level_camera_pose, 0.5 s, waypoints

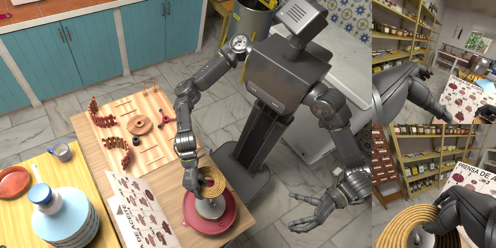R 125 907 347, 58 79 -19, -38 6 -92, 22, tips 13 15 104, 13 63 105, 6 37 53, -8 36 47, -19 35 43. L 364 743 235, -85 49 20, 29 12 95, 81, tips 13 10 103, 18 -89 104, 3 -89 105, -11 -90 102, -24 -88 86. Base. Camera 1960, 5 81 58, 100 -6 0
R531727337558579481462506408022t500500500i500500500m500500500r500500500l500500500 L591686309415549520529512595081t500500500i500500500m500500500r500500500l500500500 B500500500

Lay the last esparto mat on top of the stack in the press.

R539728329560579485470505405007t501515497i502485497
